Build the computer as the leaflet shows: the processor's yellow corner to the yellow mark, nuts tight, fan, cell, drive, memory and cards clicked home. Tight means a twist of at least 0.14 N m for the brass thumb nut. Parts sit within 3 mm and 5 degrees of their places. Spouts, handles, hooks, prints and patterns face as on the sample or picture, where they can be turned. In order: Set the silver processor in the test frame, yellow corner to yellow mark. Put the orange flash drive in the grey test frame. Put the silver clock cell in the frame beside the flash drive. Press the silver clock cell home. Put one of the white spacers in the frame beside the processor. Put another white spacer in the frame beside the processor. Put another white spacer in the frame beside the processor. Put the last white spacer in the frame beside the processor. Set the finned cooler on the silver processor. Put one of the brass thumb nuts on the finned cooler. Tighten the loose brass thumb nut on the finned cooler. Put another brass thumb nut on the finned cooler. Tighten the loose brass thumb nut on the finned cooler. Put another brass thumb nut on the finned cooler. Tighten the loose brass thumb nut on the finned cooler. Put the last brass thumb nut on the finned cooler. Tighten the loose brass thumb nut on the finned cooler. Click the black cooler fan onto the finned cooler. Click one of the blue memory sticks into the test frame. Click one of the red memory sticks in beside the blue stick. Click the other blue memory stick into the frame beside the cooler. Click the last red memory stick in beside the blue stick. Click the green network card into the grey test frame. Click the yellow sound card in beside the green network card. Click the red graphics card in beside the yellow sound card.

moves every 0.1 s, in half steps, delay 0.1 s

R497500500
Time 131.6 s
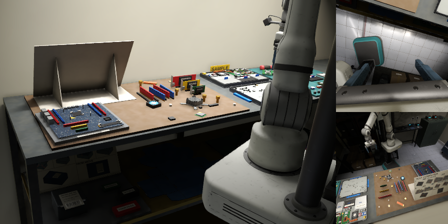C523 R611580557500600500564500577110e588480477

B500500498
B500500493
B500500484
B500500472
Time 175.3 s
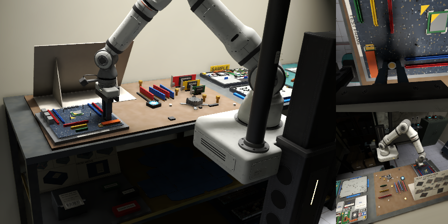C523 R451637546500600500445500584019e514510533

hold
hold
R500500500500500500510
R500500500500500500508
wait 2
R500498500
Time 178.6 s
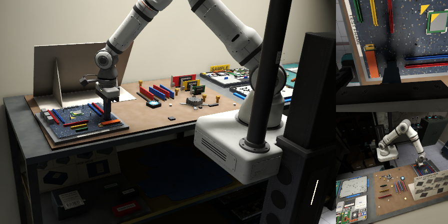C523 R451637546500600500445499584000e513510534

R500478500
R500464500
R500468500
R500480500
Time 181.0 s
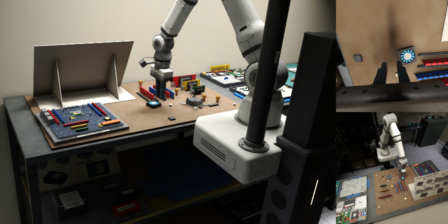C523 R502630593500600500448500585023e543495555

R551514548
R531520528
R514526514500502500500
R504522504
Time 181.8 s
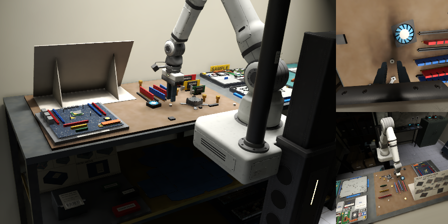C523 R512636602500600500449500586023e546498565

hold
R500506500
R500514500
R500524500
R501528499
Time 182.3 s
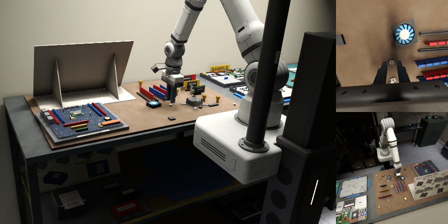C523 R512639602500600500449500586023e545499566

R501524499501498499500
R500514500
R500506500
R500502500
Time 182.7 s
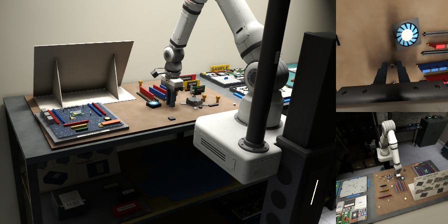C523 R512643602500600501448500585023e543502568

hold
R500500500500500500486
hold
hold
hold
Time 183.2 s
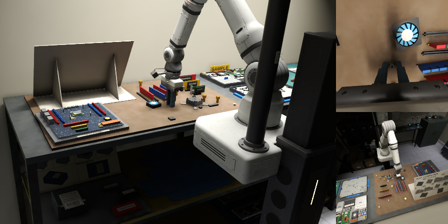C523 R512643602500600501448500585016e542502568

hold
hold
R500500500500500500497
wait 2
R500488500
R499474499
R491466492
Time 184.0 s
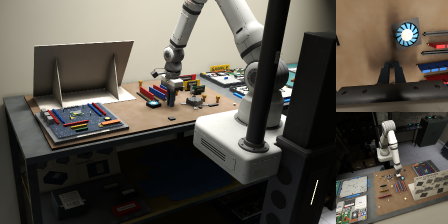C523 R512642602500600501448500585011e543502568

R479466485
R456474471
R435486458
R415490444
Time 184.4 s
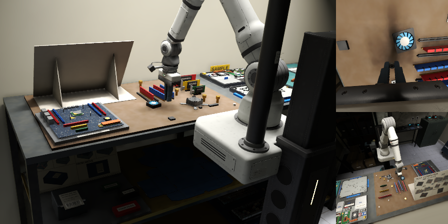C523 R507636599500600501448500585011e543498562

R402488437499498501500
R396488432
R396488432
R396488432500498500500
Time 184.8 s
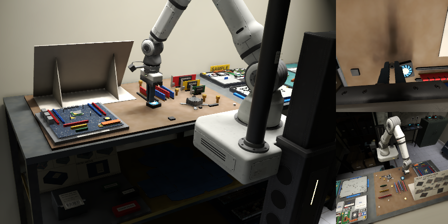C523 R487633586500600500447500585011e534500554

R396486432
R396488432
R397488433
R397488433
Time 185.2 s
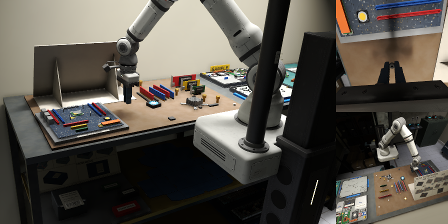C523 R464631571501600501447500585011e524504545

R396486432499498501500
R396486432
R397488433
R399488435500498500500
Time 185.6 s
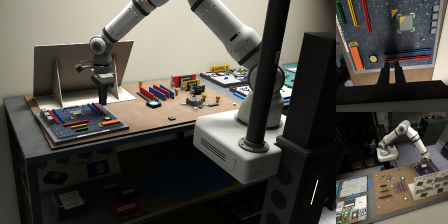C523 R442628557501600500446500584011e513512538

R405490437
R423496450
R443502464
R467512479
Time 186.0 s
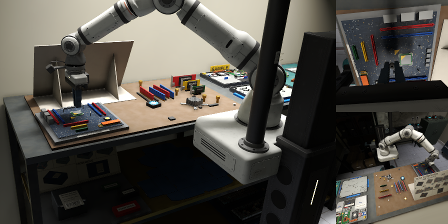C523 R422626544501600501445500584011e503523531

R484522490
R494520497
R500514500
hold
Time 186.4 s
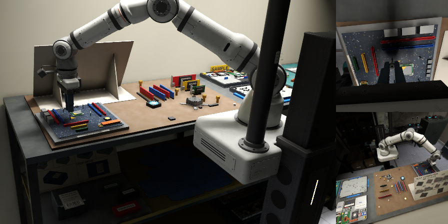C523 R417630541501600500445500584011e500529530

R501502501
hold
R500500500
hold
R500502500
R500506500
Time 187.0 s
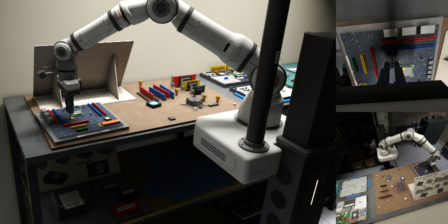C523 R417631541501600500445500584011e499529530

R500512500
R500514500
R500516500
R500516500
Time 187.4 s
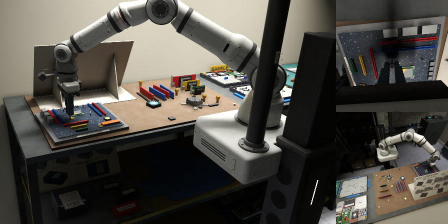C523 R417633541501600500445500584011e499530530

R500516500
R500516500
R500512500
R500510500
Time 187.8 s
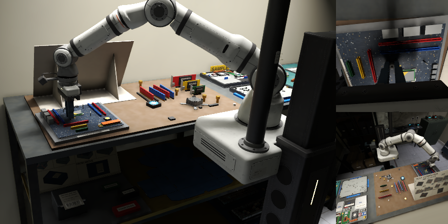C523 R417637541501600500445500584011e498532530

R500506500
R500504500
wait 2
R501502499499500499508
hold
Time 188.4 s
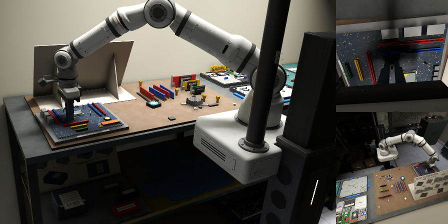C523 R417638541501600500445500584011e497533530

hold
hold
R500492500
R500480500
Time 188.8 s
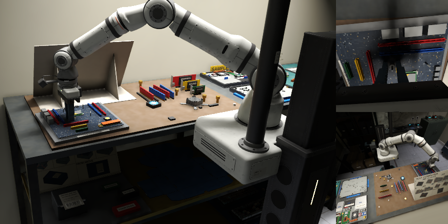C523 R417638541501600500445501584019e497533530

R503464503
R509450508
R521450521500502500504
R541466538
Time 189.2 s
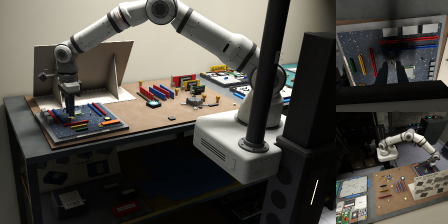C523 R418632542501600500445501584019e499529531

R560476559500504500500
R576478574500506500500
R587478583500506500500
R590480585500506500500
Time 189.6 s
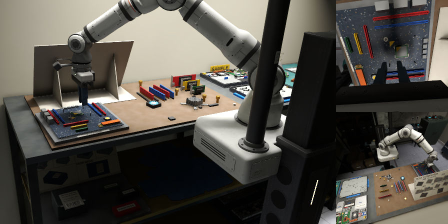C523 R430625553501600500448501585023e508518536

R589478587500506500500
R589478587500508500500
R590478585501508499500
R590478585501506499500
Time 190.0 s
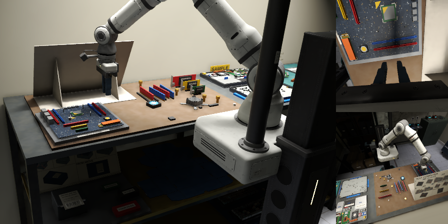C523 R449621572500600499452501588023e520507545

R589478587501506499500
R589478587500506500500
R584482588500506500500
R580488593501506499500
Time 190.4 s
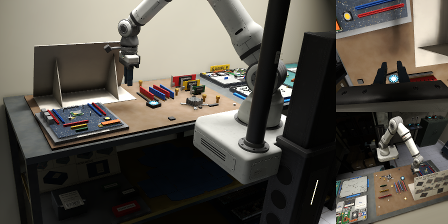C523 R469616590500600499456500590023e532500552

R573496597501504499500
R566504604501504499500
R559510608500504500500
R555516610
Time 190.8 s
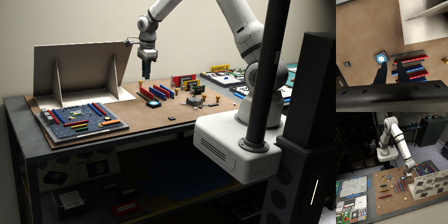C523 R485615611500600500459500591023e540499561

R553516611501502499500
R555518613501504499500
R553518614
R553518614500504500500
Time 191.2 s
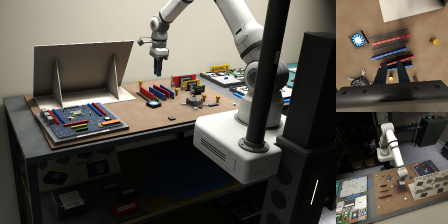C523 R497618635500600499462501592023e544506575

R553516611
R553516611503502500500
R551518606503502500500
R546520596
